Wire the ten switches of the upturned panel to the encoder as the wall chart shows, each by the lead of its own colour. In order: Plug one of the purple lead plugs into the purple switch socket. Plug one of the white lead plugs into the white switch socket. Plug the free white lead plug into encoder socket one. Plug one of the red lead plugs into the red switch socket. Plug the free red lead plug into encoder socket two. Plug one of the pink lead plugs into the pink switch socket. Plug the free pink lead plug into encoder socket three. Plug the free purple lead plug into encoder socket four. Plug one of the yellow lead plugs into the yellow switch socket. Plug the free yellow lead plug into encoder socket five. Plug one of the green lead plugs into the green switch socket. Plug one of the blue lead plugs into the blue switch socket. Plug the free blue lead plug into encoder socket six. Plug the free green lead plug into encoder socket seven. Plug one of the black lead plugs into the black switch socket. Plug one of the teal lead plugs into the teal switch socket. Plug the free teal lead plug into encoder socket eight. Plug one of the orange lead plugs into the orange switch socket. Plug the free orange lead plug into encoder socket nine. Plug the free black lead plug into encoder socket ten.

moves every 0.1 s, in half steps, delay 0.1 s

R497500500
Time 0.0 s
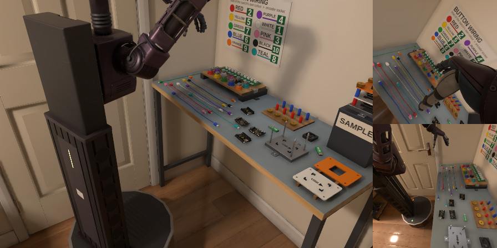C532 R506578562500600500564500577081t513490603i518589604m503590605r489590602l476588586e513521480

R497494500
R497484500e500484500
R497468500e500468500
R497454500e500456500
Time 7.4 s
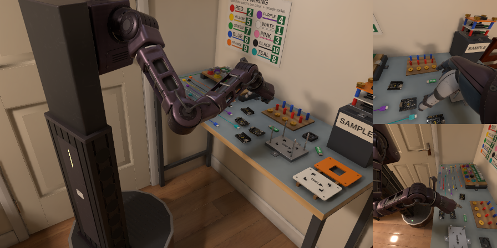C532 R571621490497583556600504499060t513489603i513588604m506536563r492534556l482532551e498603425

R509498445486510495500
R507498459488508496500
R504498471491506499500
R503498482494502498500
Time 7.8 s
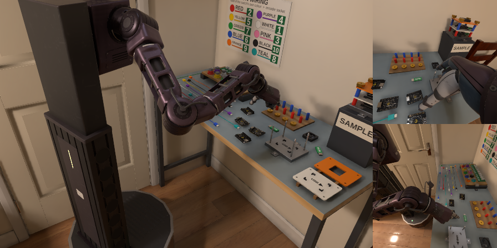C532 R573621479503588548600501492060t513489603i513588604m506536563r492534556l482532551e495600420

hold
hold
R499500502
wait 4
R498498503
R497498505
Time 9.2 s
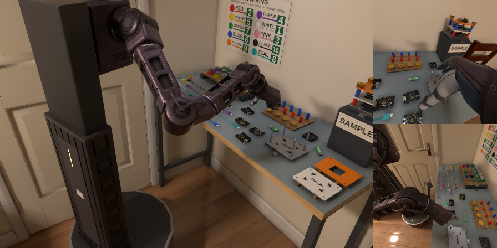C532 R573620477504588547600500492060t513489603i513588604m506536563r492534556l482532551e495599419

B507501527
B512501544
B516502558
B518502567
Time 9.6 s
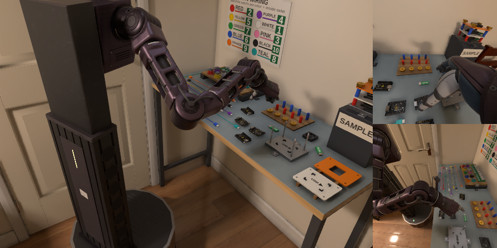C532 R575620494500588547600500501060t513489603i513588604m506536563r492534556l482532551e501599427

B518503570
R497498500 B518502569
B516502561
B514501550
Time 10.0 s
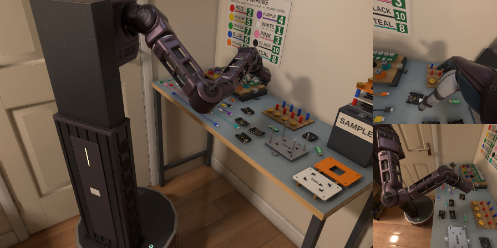C532 R574620531490588546598500521060t513489603i513588604m506536563r492534556l482532551e514599450

B509501534
B504501517
B503500512
B506498521
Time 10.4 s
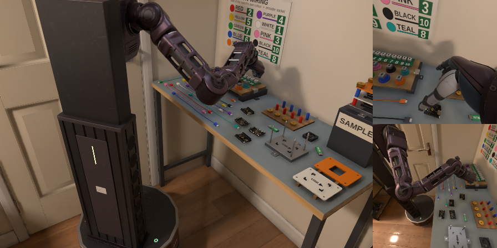C532 R572621547486589544596500529060t513489603i513588604m506536563r492534556l482532551e520599464

B510497538
B514496553
B517496564
B519495569
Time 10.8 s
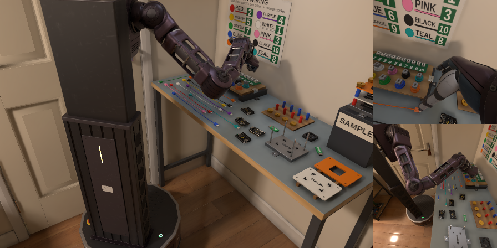C532 R568620567481588543592500540060t513489603i513588604m506536563r492534556l482532551e525599476

B519495570
B517496564
B514497553
B510497539
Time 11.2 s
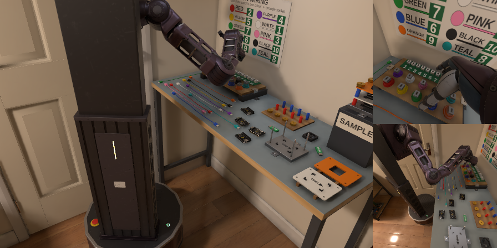C532 R556621600473588538582500557060t513489603i513588604m506536563r492534556l482532551e532599502

B505498521
hold
hold
hold
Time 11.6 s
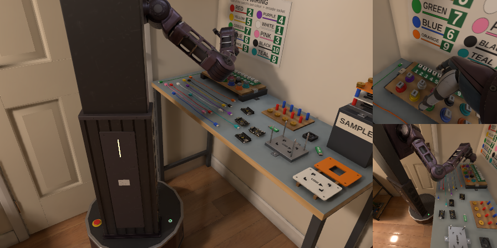C532 R552620608471588537579500561060t513489603i513588604m506536563r492534556l482532551e533599513

hold
hold
R499492494499492494500t500506501i500494501
R500484486496484488500t500510499i500488495
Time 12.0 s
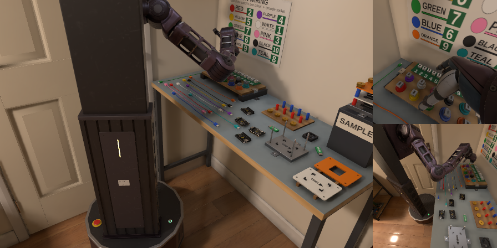C532 R552620608471588537579500561060t513489603i513587604m506536563r492534556l482532551e533599512

R505486469495474479500t500512495i500488491
R508498457494468471500t500513488i500491488
R511514449494464467500t500511488i500492489
R515526447497462463500t501511491i501490494
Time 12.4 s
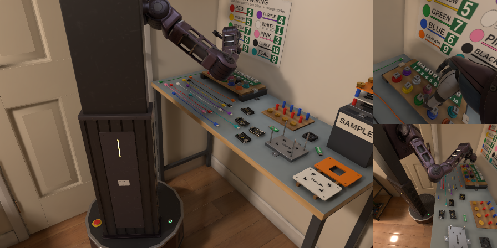C532 R553619601480594529565490575036t513505597i513572596m506536563r492534556l482532551e533596507

R519538449502464460500t501511496i501490497
R519546452502466455500t501510498i501489499
R516550460502470452500t500504500i500495500
R513550465500476451500t500501500i501495500
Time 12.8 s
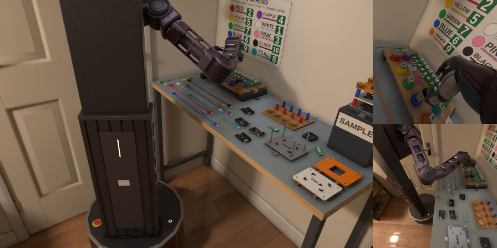C532 R558627590501596527539475588017t514518590i514559591m506536563r492534556l482532551e529594495

R504544471494482449500t500501500i500499500
R496536475487486449500t500503499i501493498m500500498r500500499l500501499
R482520480480490452500t500502500i500499500m499500500
R470506484475492453500t500505498i501495498m500500499
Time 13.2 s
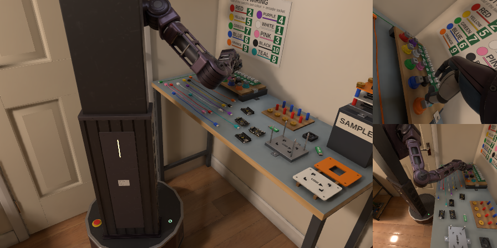C532 R560635584531592524518470594013t514520590i515554591m506536562r492534555l482533550e523596489

R458490490470494456500t501515495i502489495m500500498r500500498l500500498
R453482494467496460500t500502500i499502501m500500501r500500501l500500501
R455480498468496465500r500500501
R458484497471496472500l500500501
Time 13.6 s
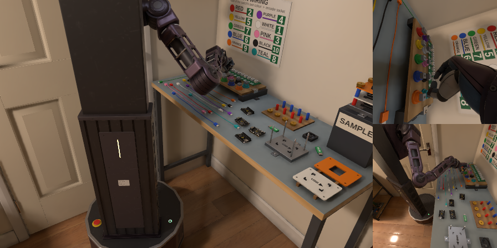C532 R553633581557582507507486599003t514528588i515550590m505536561r492534555l482533549e516602489

R467492499477498481500
R476500500484500488500i500501500
R486504502492500494500
hold
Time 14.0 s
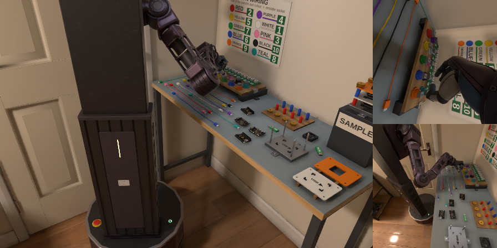C532 R547632580567574497505500600010t514523590i514556592m505536563r492534555l482533550e517604492

R497500500
hold
hold
R486506510504492498500
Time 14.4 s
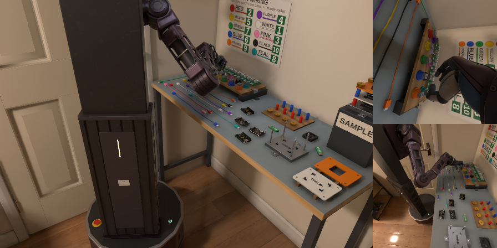C532 R547632580567574497505500600011t514523590i514556592m505536563r492534555l482533550e517605492

R473514520506482495500
R460524528509468491500
R455530536513458489500
R453536543514452488500
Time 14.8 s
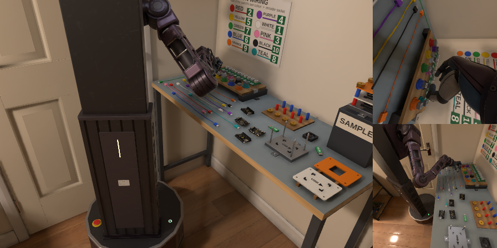C532 R542635585569571510490496599011t514523590i514556592m505536563r492534555l482533550e515605491

R452538544514448488500
R453538545514444490500
R457534543513442495500
R464528541511442498500
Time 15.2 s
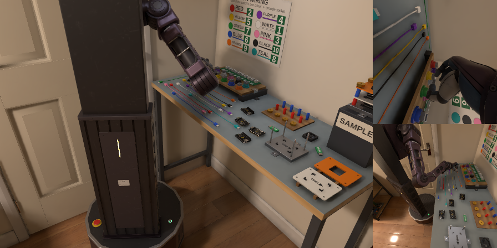C532 R533642594565563542454489588011t514523590i514556592m505536563r492534555l482533550e516604491

R470520535509442501500
R475514532506440502500
R476510527506440502500
R475506524504442501500
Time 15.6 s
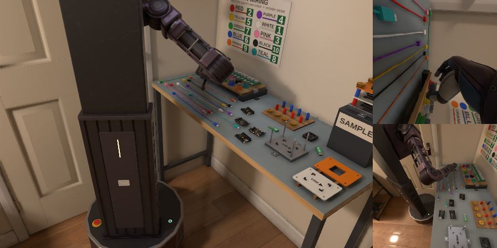C532 R526646602543560568423484562011t514523590i514556592m505536563r492534555l482533550e530595498

R473504520502442497500
R468502517499442494500
R465502515497444490500
R459504513495444489500
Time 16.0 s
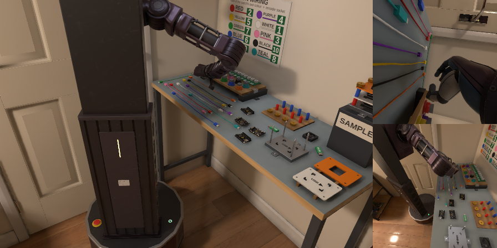C532 R519647606514558580405486527011t514523590i514556592m505536563r492534555l482533550e542584512

R458506512496444488500
R454508509495444487500
R455510508495446487500
R459514506494450488500
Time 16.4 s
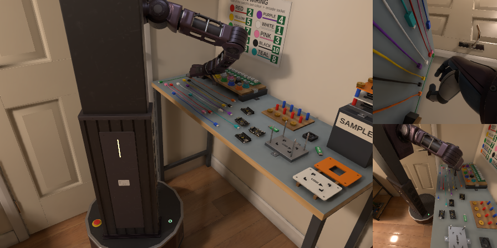C532 R510649608488560579401495489011t514523590i514556592m505536563r492534555l482533550e547577528

R463520503493458490500
R469528502495474494500
R477530501498488496500
R487520501
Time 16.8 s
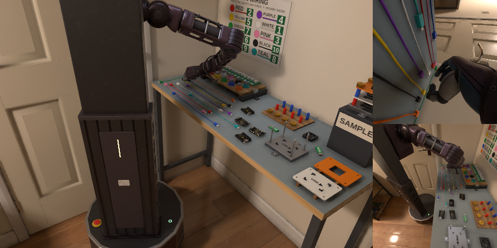C532 R503653609473564572406500465011t514523590i514556592m505536563r492534555l482533550e546580537

hold
hold
hold
R497514498
R496528495
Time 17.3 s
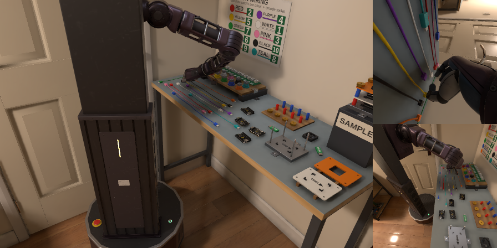C532 R502655609473564572407500464011t514523590i514556592m505536563r492534555l482533550e545583538

R495530497499500502500
R497522498
R497514500
R498508499
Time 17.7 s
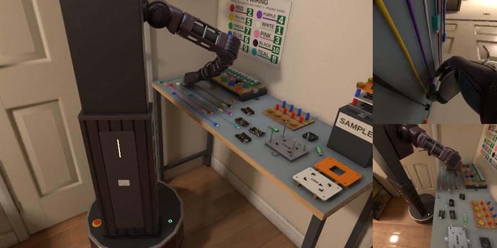C532 R502661608472564571407499464011t514523590i514556592m505536563r492534555l482533550e543587538

hold
hold
hold
R499500502t501505500i501495500
hold
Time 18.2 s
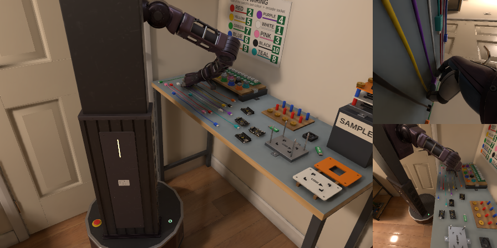C532 R502661608472564571407499464011t514523590i514556592m505536563r492534555l482533550e542588538

hold
Ri500495500
Ri500495500
Rt500496500i500499500
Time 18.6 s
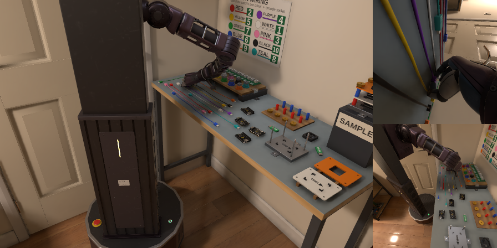C532 R502661608472564571407499464004t514527590i515552592m505536563r492534555l482533550e542588538

Rt501505497i502493496m500500498r500500499l501500499
Rt502513494i503487492m500500497r500500497l501500498
Rt502518491i503483489
Ri503484490m500500497l500500498
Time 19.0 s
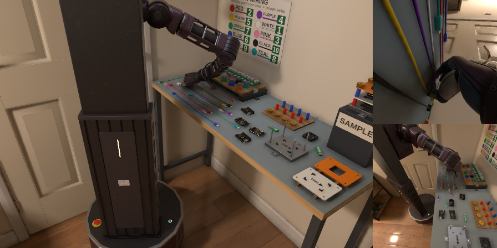C532 R502661608472564571407499464003t515528589i515550591m505536561r492534554l482533549e542588538

Rt501515493i503485491m500500497r500500498l500500498
Rt502517491i503483489r500500498
Rm500500497r500500498l501500498
Ri503482488r500500498
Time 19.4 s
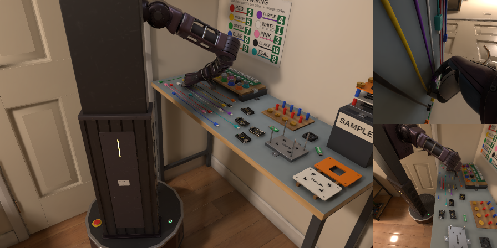C532 R502661608472564571407499464002t515528590i516550592m505536557r492534551l482533547e542588538

Rm500500497r500500498l500501498
R499500502
R502490504497506505500m500501498r500501498l500500498
R507478507494514513500
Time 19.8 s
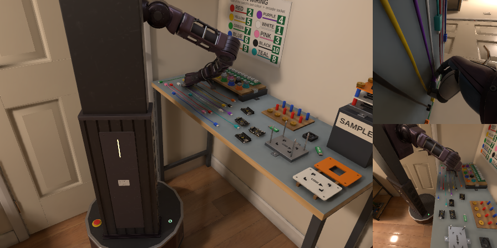C532 R502661608472564571407499464002t515528590i516550592m505536554r492534549l482534544e542588538

R514466512489526522500t502516491i503483489m500501499l500501499
R520460517486532527500t501511495i502488493m500501499r499501499l500501499
R525456523482538532500t501508497i501490495
R529454525483540534500t501508496l500501499
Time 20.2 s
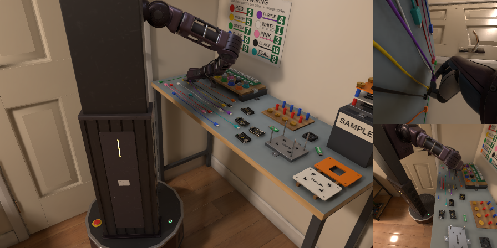C532 R506654611475566570403482483003t515528590i515549592m505538553r492535548l482535543e543585536

R532456525483540534500t501510495i502489493r500501499
R532458525483540534500t501512494i503487492
R529460525483542534500t501511495i503488493
R528464522483542534500t501512494i503487492
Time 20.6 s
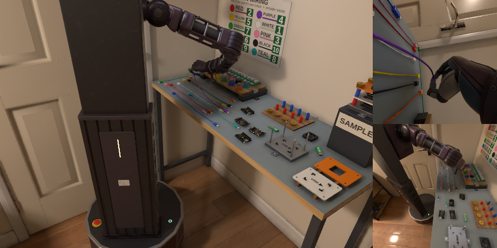C532 R512646616478570568410458514003t515528590i515549592m505538553r491536547l482535542e545582534

R525466520484542533500t501514493i503486491
R523470519486542534500t502516491i504484489
R523472516486544534500t502517490i504483488
R521474515486544534500t502518489i504482487
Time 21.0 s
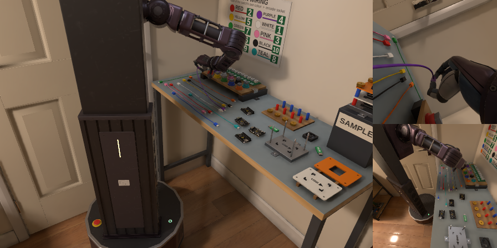C532 R518639620481573566431442544003t515528590i515549592m505538553r492536547l482535542e546580531

R520478514486542534500t501514493i503485491
R518480513486542534500t500509496i502490494m500500499
R517484510486542534500t501508496
R517484510486544534500
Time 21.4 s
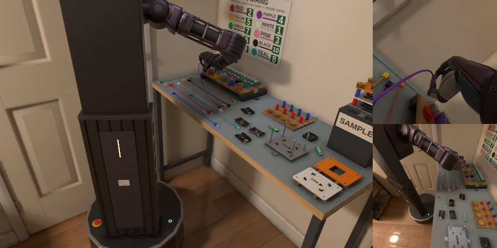C532 R522635623483575563463435567003t514528590i515549593m505538552r492536547l482535542e545582525

R517486510487544532500
R517488510486542534500m500500501
R517490510486542534500i502491495
R519492511486542534500
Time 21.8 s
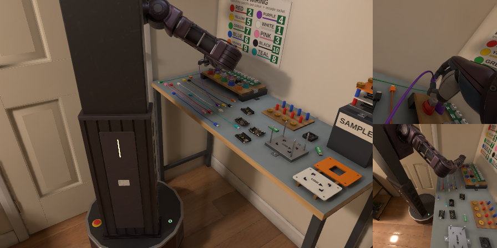C532 R527633624483578561500438579003t515528590i515549592m505538552r492536547l482535542e540591518

R520494509486542534500t500510495i502490494
R523496509486542534500t500509496i501491495e447566502
R526498511485542536500i502490494e451558514
R531500515485540536500e456550528
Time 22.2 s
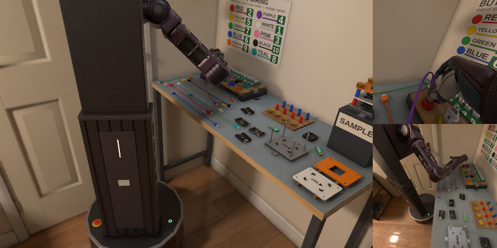C532 R531632626481579558538451579003t514528590i515549593m505538553r492536547l482535542e529604515

R534502517485540536500t501510495i502489493e462542537
R537506517483540534500t501509496i500490494
R536510518482540536500t502510495i501489493
R537512521481538533500t502512494i503488492
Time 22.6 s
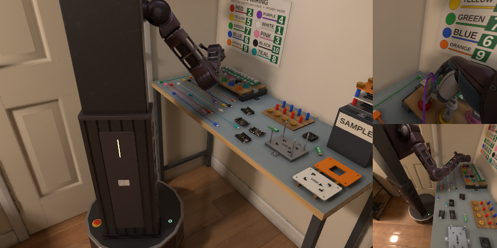C532 R538632629476580555568474568003t514528590i515549592m505538553r492536547l482535542e522613522

R531516522482534532500t502514493i503486491
R525520520484530526500t502516492i502485490
R512524518490520517500t503518490i504483488
R503524517494510508500t502517491i503484489
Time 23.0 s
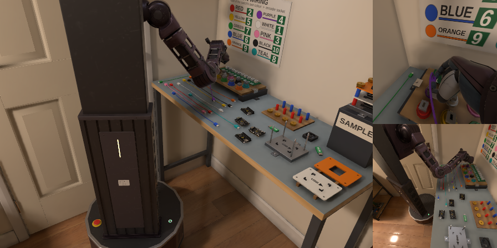C532 R545636633471580552585497552003t515528590i515549592m505538553r492536547l482535542e519616533

R499516512t502515492i503485490
Rt501510495i502490494m500500499
Rt501508496i501491495
hold
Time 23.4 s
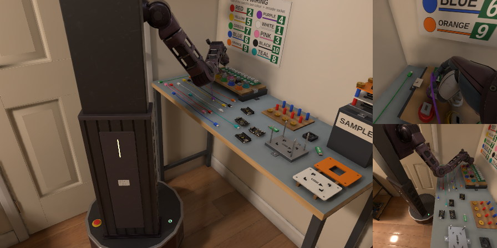C532 R545639635470580551586500550003t515528590i516549592m505538552r492536547l482535542e518617537

hold
R497500500500502500500
hold
hold
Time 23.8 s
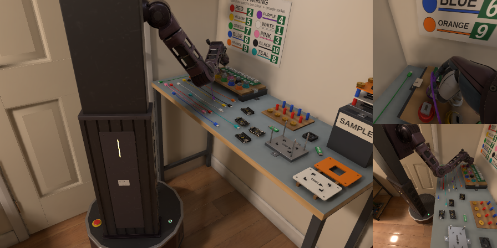C532 R545639635471581551587500550003t515528590i515549592m505538552r492536547l482535542e517617537

hold
hold
hold
hold
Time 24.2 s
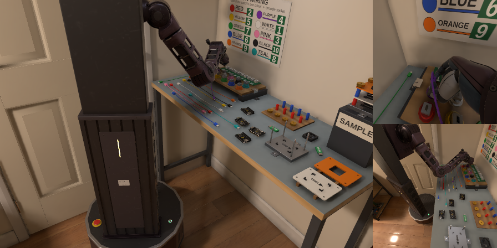C532 R545639635471580552587500550003t515528590i515549592m505538552r492536547l482535542e517617537

hold
hold
R500502500500502497500
R500504500
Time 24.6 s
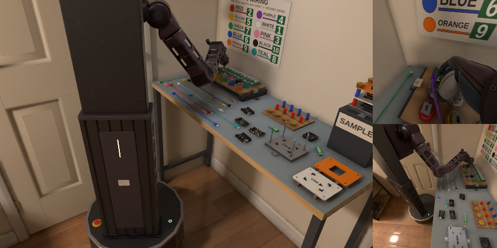C532 R545639635471581552587500550003t515528590i515549592m505538552r492536547l482535542e517617537

R500508500500502497500
R498508499
R498504499500502500500
hold
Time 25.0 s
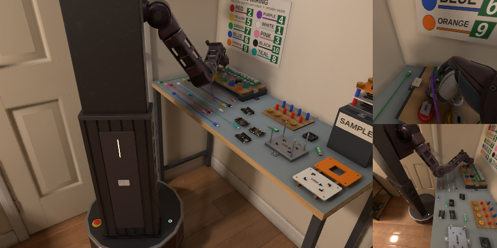C532 R545641635472581552587499549003t515528590i515549592m505538552r492536547l482535542e516617537

Rt501510495i502490494m500500501
Rt501509496i502491495
hold
hold
